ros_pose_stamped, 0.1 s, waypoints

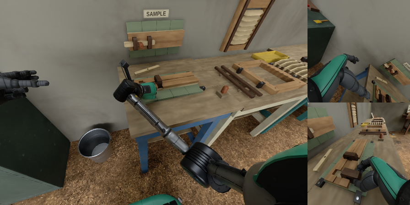R 593 -129 64, 65 1 -76, 2 -100 1, 20, tips 15 30 124, 24 66 125, 7 66 125, -10 43 56, -22 42 51. L 515 219 248, 52 -80 -31, -79 -59 19, 96, tips 15 12 123, 24 -105 124, 6 -106 125, -10 -40 66, -22 -39 60. Base. Head -17 40. Camera 127 -24 473, 66 -22 -72, -28 -96 3
right_pose: {position: {x: 0.5926, y: -0.1289, z: 0.0637}, orientation: {x: 0.938, y: 0.010, z: 0.347, w: 0.000}}
right_gripper: {position: 0.0202}
right_thumb: {thumb_x: 0.0151, thumb_y: 0.0303, thumb_z: 0.1237}
right_index: {index_x: 0.0240, index_y: 0.0655, index_z: 0.1251}
right_middle: {middle_x: 0.0068, middle_y: 0.0655, middle_z: 0.1249}
right_ring: {ring_x: -0.0100, ring_y: 0.0429, ring_z: 0.0556}
right_little: {little_x: -0.0221, little_y: 0.0421, little_z: 0.0507}
left_pose: {position: {x: 0.5152, y: 0.2190, z: 0.2477}, orientation: {x: 0.746, y: -0.313, z: 0.487, w: 0.331}}
left_gripper: {position: 0.0960}
left_thumb: {thumb_x: 0.0150, thumb_y: 0.0123, thumb_z: 0.1230}
left_index: {index_x: 0.0237, index_y: -0.1054, index_z: 0.1243}
left_middle: {middle_x: 0.0059, middle_y: -0.1061, middle_z: 0.1253}
left_ring: {ring_x: -0.0102, ring_y: -0.0398, ring_z: 0.0660}
left_little: {little_x: -0.0217, little_y: -0.0392, little_z: 0.0597}
base: {forward: 0.0000, left: 0.0000, turn_left: 0.000}
head: {pan: -0.289, tilt: 0.703}

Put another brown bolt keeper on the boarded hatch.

right_pose: {position: {x: 0.6238, y: -0.1284, z: 0.0626}, orientation: {x: 0.932, y: 0.011, z: 0.363, w: 0.000}}
right_gripper: {position: 0.0062}
right_thumb: {thumb_x: 0.0180, thumb_y: 0.0554, thumb_z: 0.1142}
right_index: {index_x: 0.0223, index_y: 0.0522, index_z: 0.1211}
right_middle: {middle_x: 0.0054, middle_y: 0.0530, middle_z: 0.1200}
right_ring: {ring_x: -0.0101, ring_y: 0.0432, ring_z: 0.0555}
right_little: {little_x: -0.0214, little_y: 0.0413, little_z: 0.0511}
left_pose: {position: {x: 0.5156, y: 0.2189, z: 0.2479}, orientation: {x: 0.746, y: -0.313, z: 0.486, w: 0.331}}
left_thumb: {thumb_x: 0.0151, thumb_y: 0.0120, thumb_z: 0.1231}
left_middle: {middle_x: 0.0055, middle_y: -0.1062, middle_z: 0.1253}
left_ring: {ring_x: -0.0103, ring_y: -0.0401, ring_z: 0.0667}
left_little: {little_x: -0.0213, little_y: -0.0392, little_z: 0.0606}
base: {forward: -0.0005, left: 0.0003, turn_left: 0.000}
